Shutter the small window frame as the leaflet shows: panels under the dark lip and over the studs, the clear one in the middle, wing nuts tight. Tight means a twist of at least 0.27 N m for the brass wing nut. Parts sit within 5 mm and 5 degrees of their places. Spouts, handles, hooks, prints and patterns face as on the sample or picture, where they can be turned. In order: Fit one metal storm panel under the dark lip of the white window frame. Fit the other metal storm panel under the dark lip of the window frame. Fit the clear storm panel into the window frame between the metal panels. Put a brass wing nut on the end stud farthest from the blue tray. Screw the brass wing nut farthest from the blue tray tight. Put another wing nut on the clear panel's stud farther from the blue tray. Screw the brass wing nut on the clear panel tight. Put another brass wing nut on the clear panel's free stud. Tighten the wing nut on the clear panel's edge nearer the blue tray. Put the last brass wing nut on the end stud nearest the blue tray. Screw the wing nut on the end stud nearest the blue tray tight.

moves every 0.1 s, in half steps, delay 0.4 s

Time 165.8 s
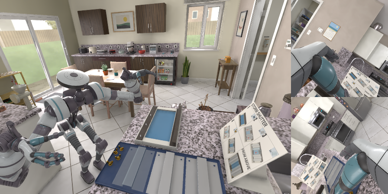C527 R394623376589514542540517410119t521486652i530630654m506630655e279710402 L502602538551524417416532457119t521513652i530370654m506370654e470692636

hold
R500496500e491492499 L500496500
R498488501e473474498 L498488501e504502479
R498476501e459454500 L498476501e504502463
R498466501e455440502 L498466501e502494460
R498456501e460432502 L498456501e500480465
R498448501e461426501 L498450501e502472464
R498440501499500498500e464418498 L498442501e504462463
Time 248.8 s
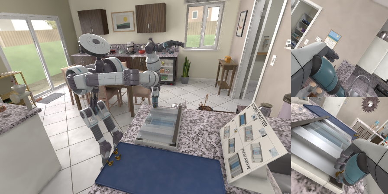C527 R517670544496599485474485405013t512539654i533569654m511576657e473583490 L563546559555524420418532453119t521514652i530370654m506370654e522654619

R496502498525418503500e457580389
R497502500517432502500t499498500i500502500m500502500e463558417
R500498503503450498500t504498500i500505500m499503499e476530453
R499500506498474497500t506497500i500509500m499504498
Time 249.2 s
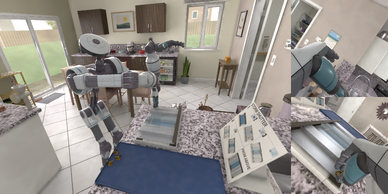C527 R517670545499600492509492401013t513539654i533569654m511576657e469589478 L563546560555524420418532454119t521514652i530370654m506370654e522654619

R501500504499490498500t507495500i501511501m499506498
Rt505497500i501507501m499504499
hold
Ri500501500m499500500
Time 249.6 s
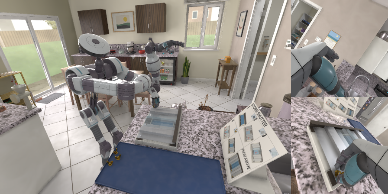C527 R516671545500600498544498410020t516536654i533575654m510579656e464597467 L563546559555524420418532454119t521514652i530370654m506370654e522654619

hold
R498492501t501503500i500499500m500499500
R498480501t501508498i500496499m500497498
R497462492t501503500i500498500m500498500e495462491
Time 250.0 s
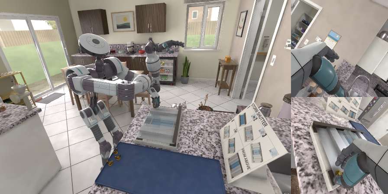C527 R517671545500600498545498410028t521534654i534582655m509583655e464597467 L563546559555524420418532454119t521514652i530370654m506370654e522654619

R488448479500498500500t500503499i500498499m500498499e487418480
R474446454500494500500t501508498i499496499m500496499e470404458
R458458426501490502500t500499500i500501500m500501500e447430425
R448476406504486502500t500496501i500501501m500500501e427464400
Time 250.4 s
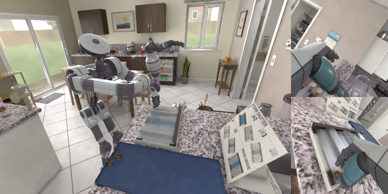C527 R516667545501600498545498410021t522539653i534579654m509581654e464594466 L563546560555524420418532453119t521514652i530370654m506370654e522654619

R444486399504484502500e417480393
R443494397502486503500e409486393
R444496399502486503500e403490401
R444498402502486503500e394494403
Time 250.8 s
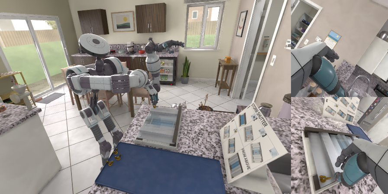C527 R509658532501600499550499414020t522539653i534579654m509580654e454580453 L563546560555524420418532454119t521514652i530370654m506370654e522654619

R444500402502486503500e387492410
R443502400502486503500e379494416
R444498399501484502500e369496419
R443502400502484503500e360502424
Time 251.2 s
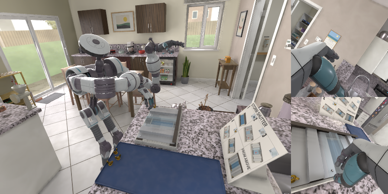C527 R497657512500600501559501420021t522537653i534579655m509579654e434577432 L563546559555524420418532454119t521514652i530370654m506370654e522654619

R443502400502486503500e358508435
R444498399501486502500e350506444
R443502400501486502500e349512455
R443496400501486502500e345508466
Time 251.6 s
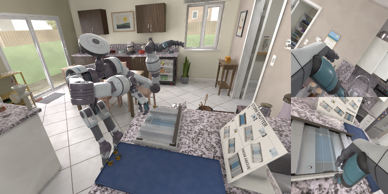C527 R486657491498600503568503427021t522537653i534579655m509579654e408577415 L563547559554524420417532454119t521514652i530370654m506370654e522654619

R441502401502486503500e344516475
R444500402502486503500e347522485
R444502399502486503500e349526495
R444500399501486502500e354524505
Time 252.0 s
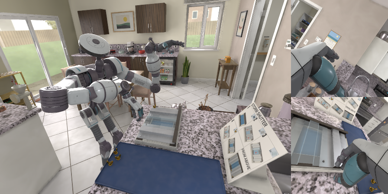C527 R474657471496600503575505434021t522537653i534579655m509579654e377579405 L563546559555524420418532454119t521514652i530370654m506370654e522654619

R443502400501486502500e360522512
R445502403501486502500
R448504406502486503500
R448514411502486503500
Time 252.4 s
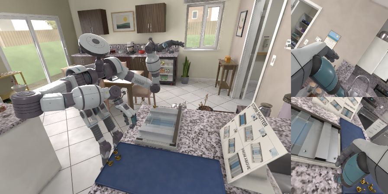C527 R462657451494600504581507442021t522537653i534579655m509579654e346583404 L563546559555524420418532454119t521514652i530370654m506370654e522654619

R452518416501488502500
R458528426501490502500
R466542440501492502500
R478546462501494502500
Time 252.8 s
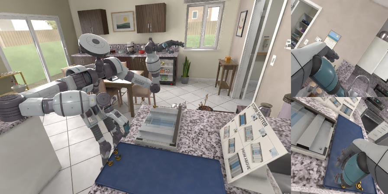C527 R451659432492600505587509451021t522537653i534579655m509579654e323589408 L562546559555524420418532454119t521514652i530370654m506370654e522654619

R491542482
R499528496
R500514500
hold
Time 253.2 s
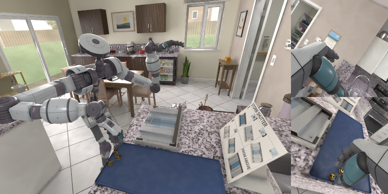C527 R444666419491599506589511457021t522537653i534579655m509579654e312593412 L562546559555524420418532454119t521514652i530370654m506370654e522654619

hold
hold
R502510499499498498500
R503520500
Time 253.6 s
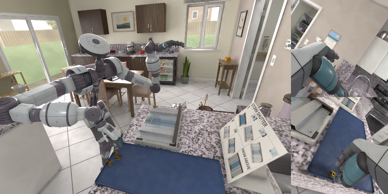C527 R444670419491599505590511457021t522537653i534579655m509579654e312594412 L563546559555524420418532453119t521514652i530370654m506370654e522654619

R500530500498498501500
R500532500
R500532500500498500500e508498497
R500524500
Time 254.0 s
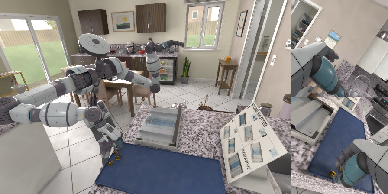C527 R444672419491599505590510457021t522537653i534579655m509579654e312594412 L563546559555524420418532453119t521514652i530370654m506370654e522654619

R500512500
hold
hold
hold
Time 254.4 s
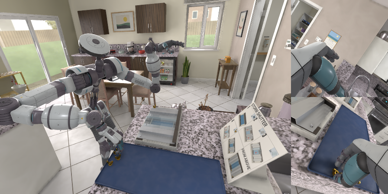C527 R444677419491599504590510458021t522537653i534579655m509579654e314594411 L563546559555524420418532453119t521514652i530370654m506370654e522654619

Rt500503500i500496500m500497500
Rt500505500i500494500m500495500
Ri500494500m500495500
Rt500504500i500494500m500495500
Rt499504500i500494500m500495500
Rt499504500i500494500m500495500
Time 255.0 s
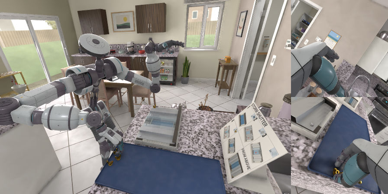C527 R444678419491599505590510458018t522539653i534577655m509578655e314594411 L563546559555524420418532453119t521514652i530370654m506370654e522654619

Rt500504500i500494500m500495500
Rt500504500m500495500
R500494500t500504500m500496500
R500480500t500505500
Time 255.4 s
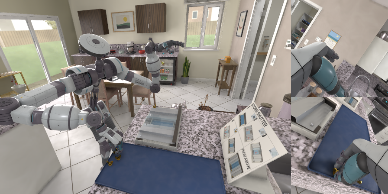C527 R444678419491599505590510458005t521544653i534569655m509571655e314594411 L563546559555524420418532453119t521514652i530370654m506370654e522654619

R501456502t500503499i499496499m500498499
R502434503t501507497i499494498m500497498
R511418517500492500500t501510496i498492497m499495497
R526418540500480503500
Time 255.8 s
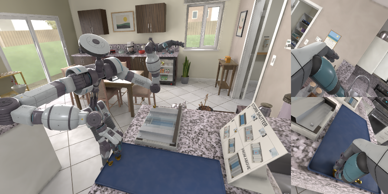C527 R444677419491599505590510458000t521548654i534565655m509566655e313594411 L563546559555524420418532453119t521514652i530370654m506370654e522654619

R542432564501470504500t501509497m499495498e552470482
R552454576502464506500e571462478
R555474581502462506500
R557488583502460506500
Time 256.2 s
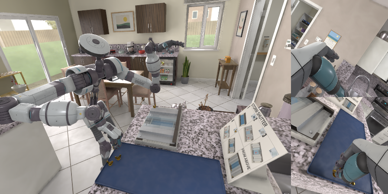C527 R445664421491600504592510462000t521552652i533561654m509564654e314592411 L562546559555524420418532453119t521514652i530370654m506370654e522654619

R555494584502460506500
R554498582502460506500
R554500582501462504500e594474488
R555500581501462504500e601474493
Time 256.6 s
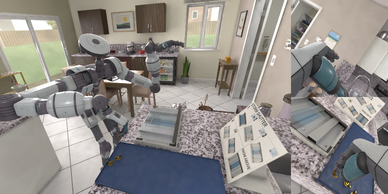C527 R455655436486599501598514486000t521553652i533561654m508563654e329585406 L563546559555524420418532453119t521514652i530370654m506370654e522654619

R555500584501462504500e604474497
R555500584501460504500
R552500584498460504500
R551502582498462504500e610490511
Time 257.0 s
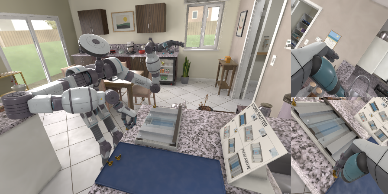C527 R466655453482598497597518514000t521553652i533561654m508563654e350580404 L563546559555524420418532453119t521514652i530370654m506370654e522654619

R552500584498462504500e608488515
R554500582498462504500e611486522
R555496584498460504500e609488527
R552502584498460504500e607494531
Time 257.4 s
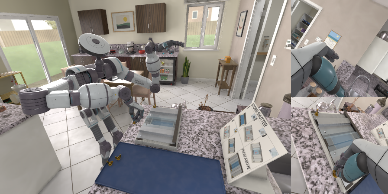C527 R477655470480598491589522540000t521553652i533561654m508563654e372577405 L563546559555524420418532453119t521514652i530370654m506370654e522654619

R552502584498462504500e607498536
R551502582497462502500e602500540
R549506579497464502500e601506545
R546510576497466502500e594510546
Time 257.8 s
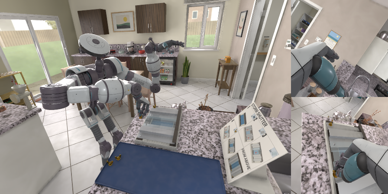C527 R488655486481597484574525562000t521553652i533561654m508563654e395575410 L563546559555524420418532453119t521514652i530370654m506370654e522654619

R544518570498468501500e587516547
R539526563498470501500e573516542
R527536545498478501500
R513536523
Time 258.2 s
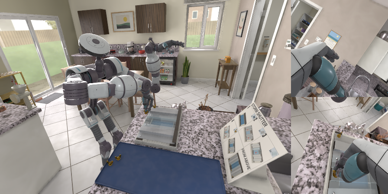C527 R498656502484596477555529579000t521553652i533561654m508563654e416575419 L563546559555524420418532453119t521514652i530370654m506370654e522654619

R502528506
R499514498500500497500
hold
hold
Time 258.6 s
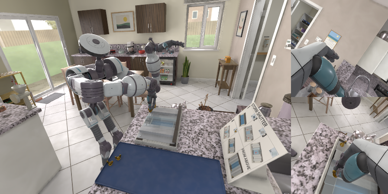C527 R506661514487595472539531587000t521553652i533561654m508563654e428579426 L563546560555524420418532453119t521514652i530370654m506370654e522654619

hold
R500500500503500500500
R499502498504500499500
R498504497509500498500
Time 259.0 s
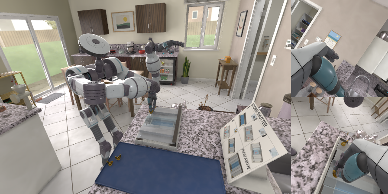C527 R505664514488595472539530587000t521553652i533561654m508563654e428580426 L562546559555524420418532453119t521514652i530370654m506370654e522654619

R499506498509500498500
R499506498509500498500
R500504500508500497500
R497504500508500497500
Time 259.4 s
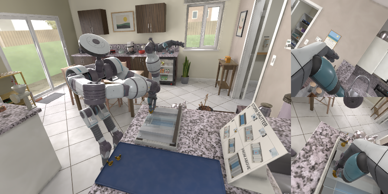C527 R506664514488596474539528588000t521553652i533561654m508563654e427582425 L563546560555524420418532453119t521514652i530370654m506370654e522654619

R497504500506500498500
R499504498504500499500
hold
hold
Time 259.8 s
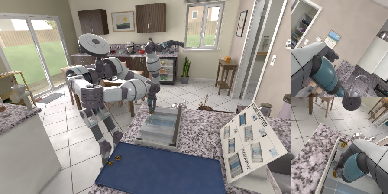C527 R505665514490598480539522589000t521553652i533561654m508563654e424586423 L563546559555524420418532454119t521514652i530370654m506370654e522654619

hold
hold
R500502500503500500500
R500506500
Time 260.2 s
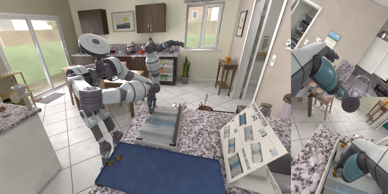C527 R505666514491598483540519590000t521553652i533561654m508563654e423587422 L563546559555524420418532453119t521514652i530370654m506370654e522654619

R500510500
R500512500
R500514500500502500500
R500510500500508500500e500494500
R500504500500516500500
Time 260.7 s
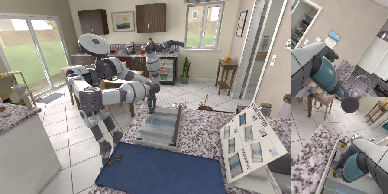C527 R505667514491598484540518590000t521553652i533561654m508563654e423588422 L563546559555524420418532453119t521514652i530370654m506370654e522654619

R502502499500526500500
R503502498500536500500
R503502498500540500500
R503502498500540500500e494476499
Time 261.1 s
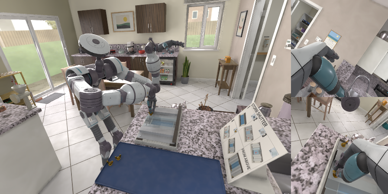C527 R505668514490598484543518588000t521553652i533560654m508563654e423587422 L563546559555524420418532453119t521514652i530370654m506370654e522654619

R502502496500540500500
R502502496500540500500
R502502496500540497500
R502502496499538498500
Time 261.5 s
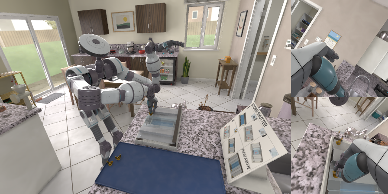C527 R506669514486598487563519576000t521553652i533560654m508563654e421584421 L563546559555524420418532453119t521514652i530370654m506370654e522654619

R500500497500524500500e498488501
R500502500500510500500
hold
hold
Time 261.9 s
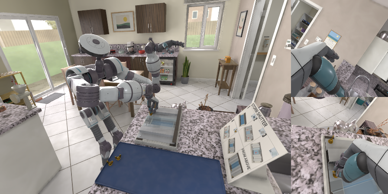C527 R506668513484598491581518555000t522553652i533560654m508563654e420581421 L563546559555524420418532453119t521514652i530370654m506370654e522654619

R495500496507500487500t501505498i500498499m500497498
R489498493515500473500t500502500i500499500m500499500
R484496489519500465500t500501500i500501500m500501500
R483496491517500464500t500499500
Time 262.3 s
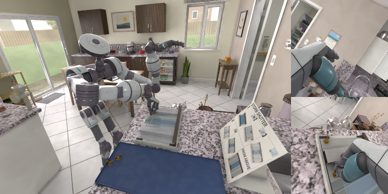C527 R506668513483598493585518549000t521553652i533559653m508563654e420579421 L563546559555524420418532453119t521514652i530370654m506370654e522654619

R483498491517500464500t500498500i499500499m500500499
R484498492517500467500t500496500i499499499m500499499e420564466
R488496494511500479500t500494501i499501499m499501499
R492496496505500491500t499487501i500508499m499505498
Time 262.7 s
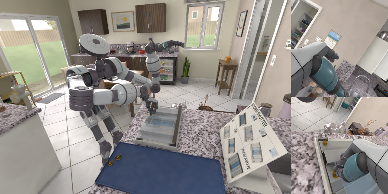C527 R505668513501600502587499550000t521554652i533562654m509566655e407588413 L563546560555524420418532454119t521514652i530370654m506370654e522654619

Rt500482502i501514501m500509498
Rt500487501i500513499m501508498
Rt501498501i500504500m501503500
R501500504t501499500i500502500m500502501
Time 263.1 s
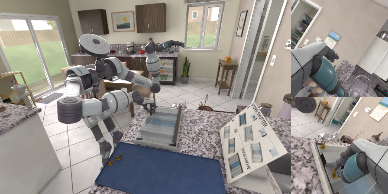C527 R504667512519598511585478549000t521550652i533567655m508570656e397597409 L563546559555524420418532454119t521514652i530370654m506370654e522654619

R500500513t500496500i500504501m500504501
R501498524500502500500t500491500i500508500m500508500
R506498534t500490500i500509500m500509500
R520498535500502500500t500494500m500507500
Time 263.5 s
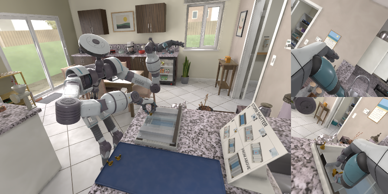C527 R504667512519597511585477548020t521537653i533578654m509578654e396597409 L563546559555524420418532453119t521514652i530370654m506370654e522654619

R537500535500504500500
R550500519
R556500497500504500500t501502500e535494516
R545498470e511484504
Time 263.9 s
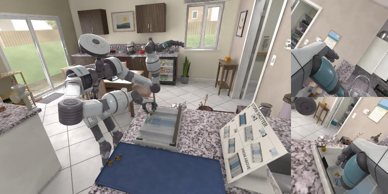C527 R504667517519597511585478548039t521528653i533587655m509587654e401599411 L562546559555524420418532453119t521514652i530370654m506370654e522654619

R524498453500504497500t499504500e485486494
R495502448499504498500
R470500455500504500500
R453502478500504500500t497498500
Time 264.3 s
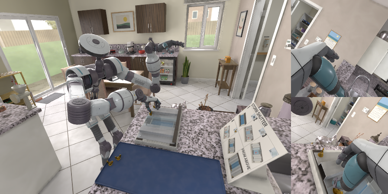C527 R514666519519598511586478545044t523525653i533589655m509589654e409598414 L563546560555524420418532453119t521514652i530370654m506370654e522654619

R448502502502504499500t498496500
R461500528500504500500t499495500
R478502547500504500500
R505500552t502496500e545512518
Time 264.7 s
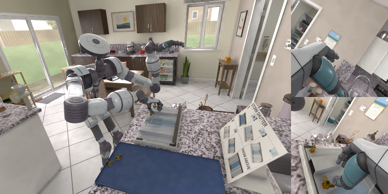C527 R512666510520598510588478543038t522531653i533589655m509589654e401598410 L563546559555524420418532454119t521514652i530370654m506370654e522654619

R530502545500504500500t503498501
R547500522
R553500497500504500500t503503500
R542500470500504500500t502505500
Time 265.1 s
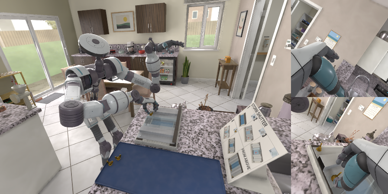C527 R506667516521597510589477540043t518526653i533589655m509589654e402603411 L562546559555524420418532453119t521514652i530370654m506370654e522654619

R522500453500504500500
R495500448500504500500t499504499e461492482
R470502452500504500500t497502499e451492480
R455504474500504500500t496499500e451500480
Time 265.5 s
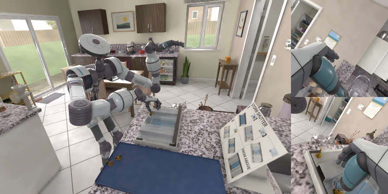C527 R515667519520597509590478538046t523523654i533589655m509589654e409603414 L563546560555524420418532453119t521514652i530370654m506370654e522654619

R449504499500504500500e463512485
R458500528499504498500t498495501e490516497
R476502547500504500500t500496500
R502500552500504500500t501496500
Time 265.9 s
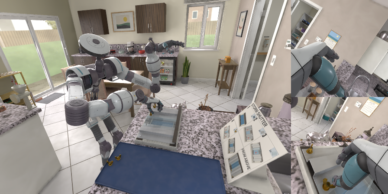C527 R513667510520598508591478535037t523532652i533589655m509589654e401601411 L563546560555524420418532454119t521514652i530370654m506370654e522654619

R528500546t502497500
R545500526500504500500t503499500
R553500497500504500500t503502500
R544500471500504500500e507492502
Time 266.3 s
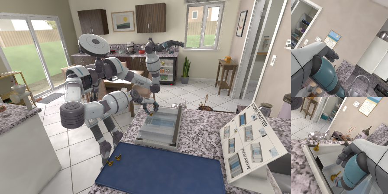C527 R506667515521597508592477532042t519527653i533589655m509589654e402605411 L562546559555524420418532454119t521514652i530370654m506370654e522654619

R524500453500504500500t501504500e485484491
R498500448t499504500e464488483
R473502452500504500500t497503500e450498478
R455500472499504498500t496500500e452504481
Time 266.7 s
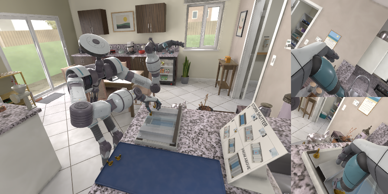C527 R515667518521598507593478530046t522523653i533589655m509589654e409606415 L563546560555524420418532453119t521514652i530370654m506370654e522654619

R446504496500504500500t497498500e463510485
R458502525500504500500t498496501e489514496
R479500544500504500500t500495501e519516508
R493500543e528512514
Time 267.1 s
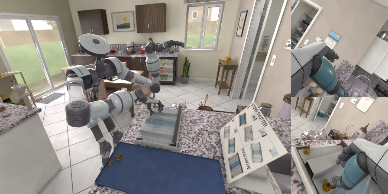C527 R514667509521598507594478527038t523531653i533589655m509589654e401604411 L563546560555524420418532453119t521514652i530370654m506370654e522654619

R497502525t503497500e518506506
R496500501e499498498
R492502486e484498492
R493498478t502501500e478494492
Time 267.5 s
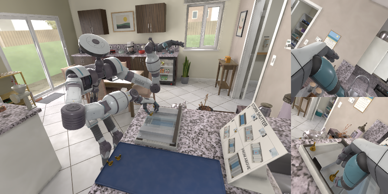C527 R506667514522597506594477525042t518527654i533589655m509589654e402607412 L562546559555524420418532453119t521514652i530370654m506370654e522654619

R494500482t500502500
R497502490
hold
hold
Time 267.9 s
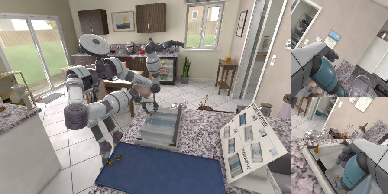C527 R505667514522597506594478525044t521525653i533589655m509589654e400607411 L563546559555524420418532453119t521514652i530370654m506370654e522654619

hold
R500500500500498500500t500501500
R496504501500488500500t500504500i500496500m500497500
R494506502500476500500t500508500i500493500m500493500
